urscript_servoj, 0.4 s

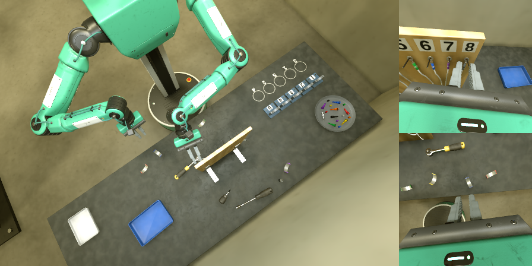R joints 42 65 -44 138 59 -98 -125, 454 -305 295, 34 -5 -94, 8 -99 9, 16. L joints 71 1 -77 85 15 -77 -110, 715 -151 351, 84 -16 -53, -19 -98 1, 16. Torso joints 790. Base. Camera 818 -134 1183, -22 7 -97, 57 82 -8
servoj([0.7356, 1.1321, -0.7635, 2.4139, 1.0236, -1.7071, -2.1844]) # right
rq_move(219) # right
servoj([1.2384, 0.0246, -1.3391, 1.4777, 0.2674, -1.3475, -1.9243]) # left
rq_move(219) # left
set_torso([0.790])
set_base([0.000, 0.000, 0.0000])

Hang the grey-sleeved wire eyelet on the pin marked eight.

servoj([1.2386, 0.0299, -1.3394, 1.5215, 0.2662, -1.3849, -1.9134]) # left
